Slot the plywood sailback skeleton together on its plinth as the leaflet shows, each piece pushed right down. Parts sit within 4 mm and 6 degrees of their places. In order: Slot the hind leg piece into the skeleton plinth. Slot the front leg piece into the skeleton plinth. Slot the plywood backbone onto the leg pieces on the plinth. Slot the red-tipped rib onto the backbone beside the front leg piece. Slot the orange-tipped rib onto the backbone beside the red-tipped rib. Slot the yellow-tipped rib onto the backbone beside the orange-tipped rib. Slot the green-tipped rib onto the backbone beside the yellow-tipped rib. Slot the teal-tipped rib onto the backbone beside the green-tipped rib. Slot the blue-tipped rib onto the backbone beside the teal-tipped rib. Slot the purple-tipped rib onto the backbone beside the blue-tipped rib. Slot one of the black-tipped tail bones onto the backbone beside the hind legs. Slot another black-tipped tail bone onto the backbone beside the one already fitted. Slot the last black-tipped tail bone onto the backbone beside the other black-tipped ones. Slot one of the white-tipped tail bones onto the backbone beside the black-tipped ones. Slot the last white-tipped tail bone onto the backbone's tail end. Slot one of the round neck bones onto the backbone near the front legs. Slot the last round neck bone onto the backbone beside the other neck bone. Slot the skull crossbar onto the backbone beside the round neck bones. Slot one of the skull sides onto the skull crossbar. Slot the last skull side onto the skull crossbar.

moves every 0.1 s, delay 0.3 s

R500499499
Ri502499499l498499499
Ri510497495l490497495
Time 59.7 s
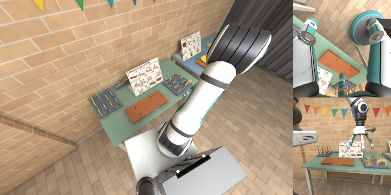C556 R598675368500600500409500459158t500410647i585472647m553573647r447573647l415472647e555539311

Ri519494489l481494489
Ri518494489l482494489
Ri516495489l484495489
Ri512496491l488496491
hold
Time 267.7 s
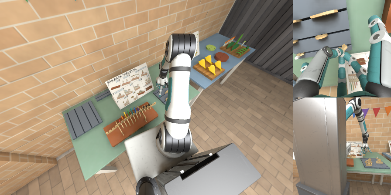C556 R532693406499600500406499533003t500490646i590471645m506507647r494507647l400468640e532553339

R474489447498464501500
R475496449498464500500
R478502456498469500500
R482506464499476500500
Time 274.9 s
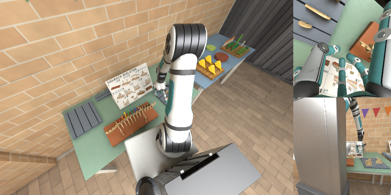C556 R531687395499600498401499490023t500480646i612464630m511516646r488516647l388463629e531546331

R538508554501529499500
R539516553501528499500
R538525552501527500500
R536532550501526500500
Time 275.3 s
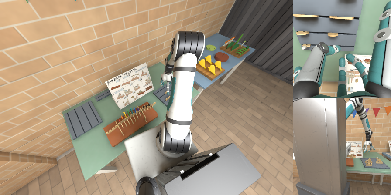C556 R548689419500600499405500533023t500480646i612464630m511516646r488516647l388463629e539559344

R532535546501524499500
R528532540502521499500
R521524529502516499500
R512514516501510499500
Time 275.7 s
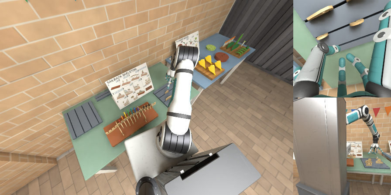C556 R564702441499600498425501566023t500480646i612464630m511516646r488516647l388463629e547583358

R504506507
R500501502501501500500
hold
hold
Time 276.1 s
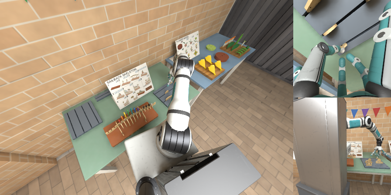C556 R571710449500600499438501578023t500480646i612464630m511516646r488516647l388463629e550599362

hold
hold
hold
R498498499
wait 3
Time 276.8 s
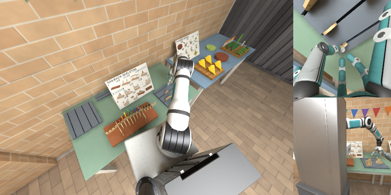C556 R570710450500600500438500578023t500480646i612464630m511516646r488516647l388463629e550599362

R500506499t500503500i501499499m499498500r502497499
R500512499501500500500t500504500m498496500r503495499
R500512498t500504500r503496500
R500507499t500505500i501500499m497496500r503496500
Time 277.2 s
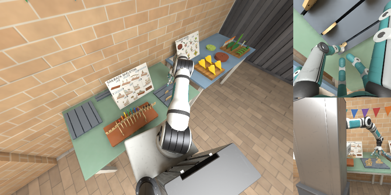C556 R570711450500600500438500578022t500481646i611464630m511515646r488516647l388463629e550600363

R500504499t500504500m497496500r503496500
Rt500505500m497496500r503496500
Rt500505500m497496500r503496500
Rt500505500m497496500r504496500
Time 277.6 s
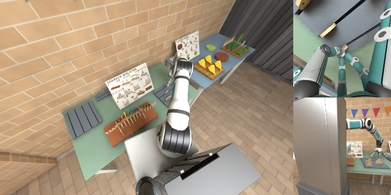C556 R570715450500600500438500578011t500487646i612464630m508511647r492511647l388463629e550602363

Rt500501499m499499499r502498499
Rt500506496i501500499m496495496r504495496l502501502
R499497498t500511492i498501502m493491493r507491492l505502504
R500493499t500514491i494502505m492490492r508489492l506502505
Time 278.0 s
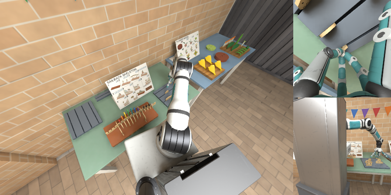C556 R570715450500600500438500578006t500489648i611464631m507509648r493509648l388463629e550602363

R500489499i493502506r508490492l506502505
R500488498i493502505l506502505
R499488498i494502504m492490493l506502504
R499490499i496501503l506502504
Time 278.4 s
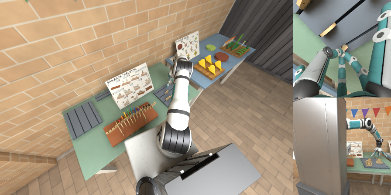C556 R570713450500600500438500578003t500491646i606466635m506508646r494508647l393465634e550600363

R499494499i494502504l506502504
Rl507502504
Ri498501501l507502504
Ri498501501l506502504
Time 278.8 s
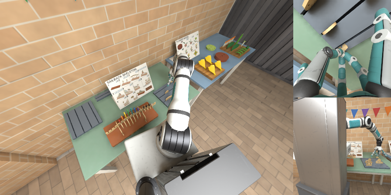C556 R570709450500600500438500578003t500491646i600468640m506508646r494508646l401468639e550598362

Ri498501501l505502503
R498497496500499500500
R495495491500496500500i497501501l503501501
R487489480500489500500
